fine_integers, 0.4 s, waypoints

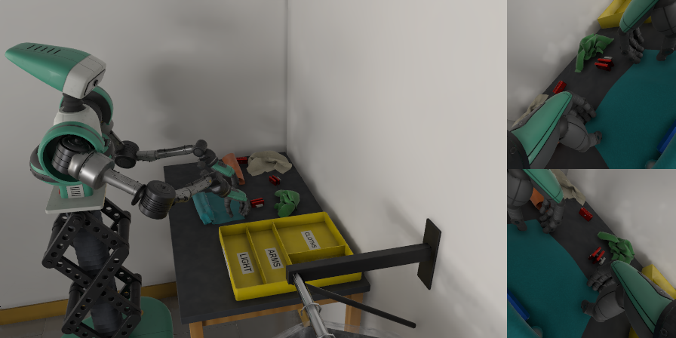R 546 -20 15, 0 1 -100, 93 37 1, 28, tips 15 25 124, 21 68 125, 4 68 125, -12 69 122, -28 70 109. L 535 166 15, 0 1 -100, -97 25 0, 28, tips 15 -25 125, 21 -68 125, 4 -68 125, -12 -69 122, -27 -70 110. Base. Camera 329 -1633 1069, 16 87 -47, 98 -19 -3
54645,-2006,1500,-17545,-26006,-162,2789,1507,2527,12419,2099,6837,12511,414,6797,12499,-1209,6857,12184,-2790,7037,10916,53502,16602,1535,-19184,24826,110,2796,1498,-2518,12480,2081,-6822,12531,376,-6807,12508,-1250,-6865,12163,-2723,-7042,10958,0,0,0

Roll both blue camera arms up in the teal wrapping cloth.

54664,-1995,1071,-17533,-25999,-133,2171,1500,2999,12418,2095,6409,12529,414,6272,12513,-1209,6257,12185,-2790,6537,10916,53508,16610,1115,-19198,24852,168,2269,1497,-2901,12386,2073,-6389,12513,377,-6394,12498,-1250,-6365,12163,-2723,-6542,10958,9,-3,-1
